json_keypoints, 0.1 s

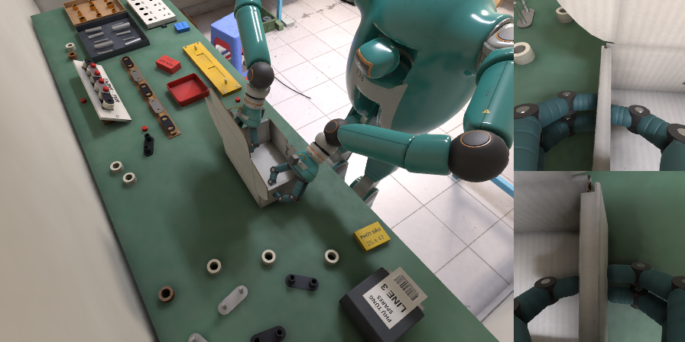R 543 -119 11, 38 9 -92, -3 -99 -11, 23, tips 0 -26 129, 12 14 128, -12 14 128. L 571 99 35, 79 -3 -61, -6 -100 -3, 4, tips 0 14 129, 12 -7 131, -12 -7 131. Base. Camera 842 424 751, -32 -48 -82, -83 56 -1
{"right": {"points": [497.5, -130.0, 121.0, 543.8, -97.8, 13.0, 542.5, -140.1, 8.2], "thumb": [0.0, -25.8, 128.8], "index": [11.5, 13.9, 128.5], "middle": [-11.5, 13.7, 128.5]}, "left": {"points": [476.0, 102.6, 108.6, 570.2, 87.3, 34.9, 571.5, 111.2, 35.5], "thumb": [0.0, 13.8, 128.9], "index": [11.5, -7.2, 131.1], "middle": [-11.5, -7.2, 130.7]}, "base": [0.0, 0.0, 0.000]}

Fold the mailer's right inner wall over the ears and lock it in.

{"right": {"points": [498.5, -130.9, 121.5, 544.1, -108.2, 12.3, 543.7, -128.6, 9.9], "thumb": [0.0, -8.8, 120.6], "index": [11.5, -2.2, 121.7], "middle": [-11.5, -1.5, 121.7]}, "left": {"points": [474.4, 102.6, 100.0, 570.6, 90.3, 28.6, 571.6, 110.3, 29.3], "thumb": [0.0, 2.7, 122.4], "index": [11.5, 4.2, 124.5], "middle": [-11.5, 2.7, 125.4]}, "base": [0.0, -0.1, 0.000]}
